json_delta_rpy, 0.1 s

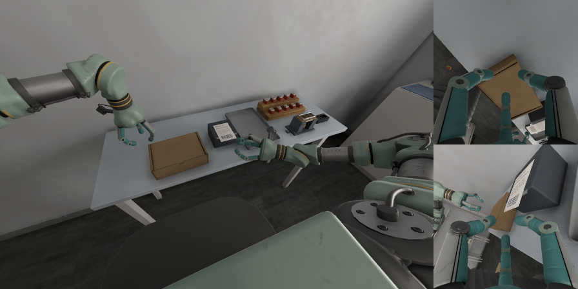R 455 -266 80, 63 77 -10, -6 -7 -100, 39, tips 0 -28 146, 24 14 147, -24 14 147. L 563 103 155, 7 0 -100, 100 1 7, 50, tips 0 33 147, 29 -16 147, -29 -16 147. Base. Head -20 48. Camera 99 -30 547, 62 -23 -75, -35 -94 0

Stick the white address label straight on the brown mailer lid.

{"right": {"position": {"x": 5.2, "y": 1.0, "z": -3.0}}, "left": {"grip": 0.36}}
